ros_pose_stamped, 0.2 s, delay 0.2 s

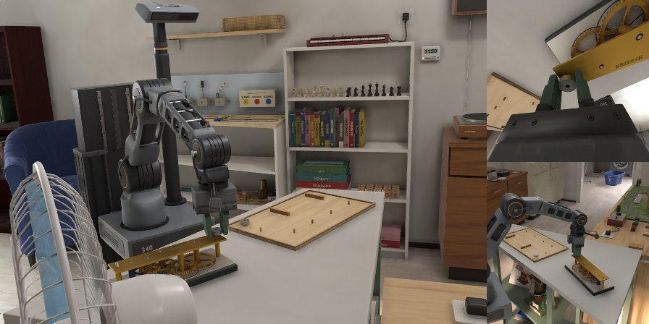R 564 -21 92, -1 0 -100, -31 -95 0, 27. Base. Camera 1493 -548 512, -81 53 -24, 56 83 -5
pose: {position: {x: 0.5636, y: -0.0208, z: 0.0920}, orientation: {x: 0.988, y: -0.157, z: -0.004, w: 0.002}}
gripper: {position: 0.0266}
base: {forward: 0.0000, left: 0.0000, turn_left: 0.000}

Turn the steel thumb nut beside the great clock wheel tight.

pose: {position: {x: 0.5638, y: -0.0205, z: 0.0919}, orientation: {x: 0.834, y: -0.551, z: -0.005, w: 0.004}}
gripper: {position: 0.0187}
